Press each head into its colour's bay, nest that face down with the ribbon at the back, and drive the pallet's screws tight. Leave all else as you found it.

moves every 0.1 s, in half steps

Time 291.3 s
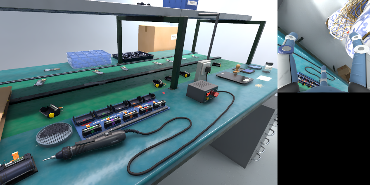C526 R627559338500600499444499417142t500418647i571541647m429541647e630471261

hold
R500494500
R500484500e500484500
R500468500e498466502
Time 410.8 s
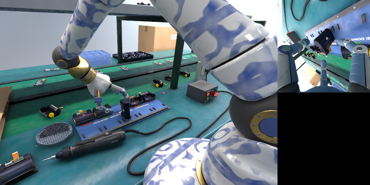C526 R480575381557576531420542544085t500449647i544525647m456525647e499473335

R500500500500500500500
R500500500
hold
hold
R502512500503500490500t500502500i498499500m502499500
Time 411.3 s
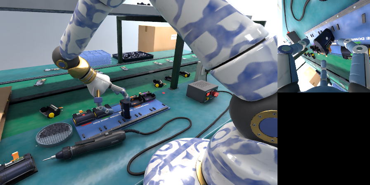C526 R480575381558576531421542544085t500449647i544525647m456525647e499474335

R504524500507500481500t500505500i493496500m507496500
R504528500507500479500t500501500i499499500m502499500
R508524501507500481500t500505499i494497499m506497499
R510520503t500499500i502501500m498501500
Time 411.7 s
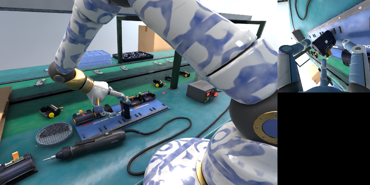C526 R481580382567566534427550546077t500452646i540523647m460523646e492481335

R510516503502498496500t500499500
R508508503t500498500
R504502502500500500500
hold
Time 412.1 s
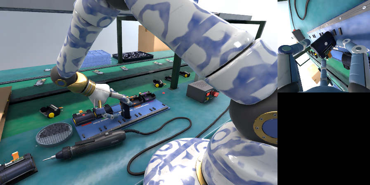C526 R483582382568565535427551546080t500452646i541524647m459524647e491483335

hold
R502500500t500506500i495497500m505497500
Rt500511500i491495500m509495500
Rt500503500i496498499m504498499
R500500502t500501500i499499500m501500500
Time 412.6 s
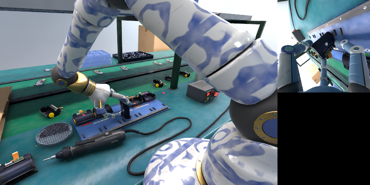C526 R483582382568565535427551546068t500458646i535520647m463522647e491482335

Rt500499500i497498500
Rt500504500i496497500m504497500
Rt500507499i492495498m508495498
hold
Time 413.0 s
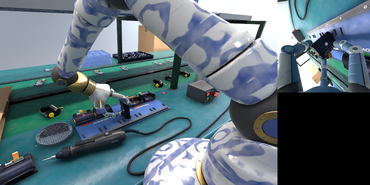C526 R483582382568565535427551546065t500458646i532518646m464521646e491482336

Rt500507499i495497499m508495499
Rt500507499i497499500m506495499
Rm506494499
hold
hold
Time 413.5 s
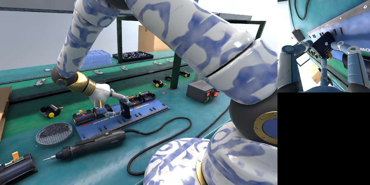C526 R483582382568565535427551546060t500458646i527516645m465522646e491482335

R500492506496500506500
R499482512491500515500
R499480520488502523500m505493499
R500486524484502529500m505492499
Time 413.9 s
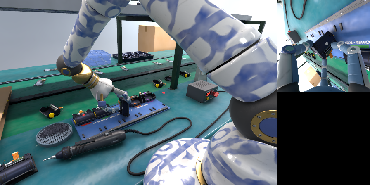C526 R482579385560574530422545544059t500459646i527516645m466522646e496478337

R500490528484502531500
R500490530482502533500
R498490530482504531500
R498492530484504531500
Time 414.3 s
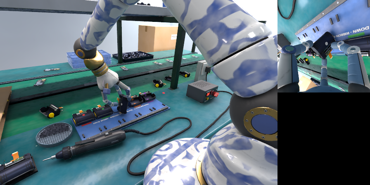C526 R481578391541589518414531541059t500459646i527516645m466522646e507472342

R500496528484502533500m505492499
R502498526484500533500
R504500528482500533500
R502502530482502531500
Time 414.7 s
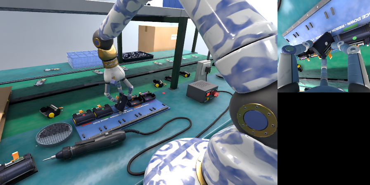C526 R480578396519598507409515539060t500459646i527516645m465522647e518470348

R502506528482502531500e559508540
R504508526482500531500
R506510524482500533500m506492498
R505514518482500531500
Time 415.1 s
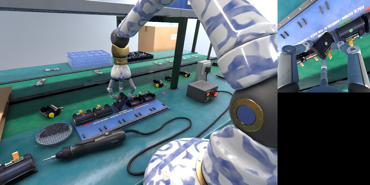C526 R480580401497600494408499539060t500459646i527516645m465522647e530472356

R505518514480500531500
R505518510480500529500
R507520508480500529500
R506520506480500529500
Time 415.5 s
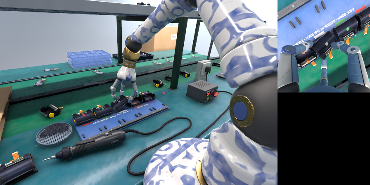C526 R480583403476595480409486540059t500459646i527516645m465522647e541479364

R506518506482500527500
R506514504486500523500
R504510502489500515500
R502506502493500509500
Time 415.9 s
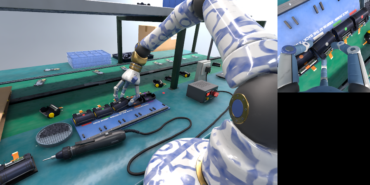C526 R481585403463588471412477542059t500459646i527516645m465521647e549486370

R500504500496500504500
hold
Rm505492499
hold
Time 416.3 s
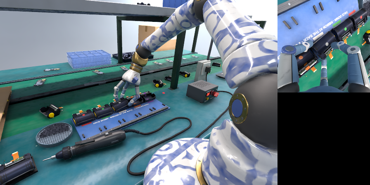C526 R481586403462587470412476542060t500459646i527516645m465521647e550487371

hold
R502504502493502509500
R502508502487504517500m506492498
R502512502485502519500
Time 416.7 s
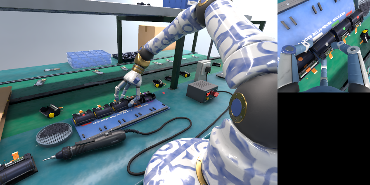C526 R481587404455582465415473545060t500459646i527516645m465521647e553491372

R502512500485500519500
R502508502489500515500
R502506502493502511500
hold
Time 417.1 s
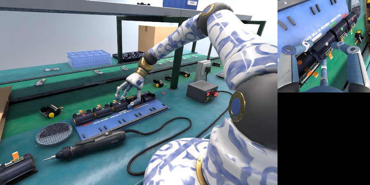C526 R481588404448575460418468548059t500459646i527516645m465522646e558498375

hold
Rm504491499
hold
Rt500505499m504494499
Rt500502500m501498500
Rt500499500m499500500
Rt500498500i501501500m499500500
Rt500498500i502501500m498500500
Rt500498500i503502500m498501500
Rt500495500i507504500m495502500
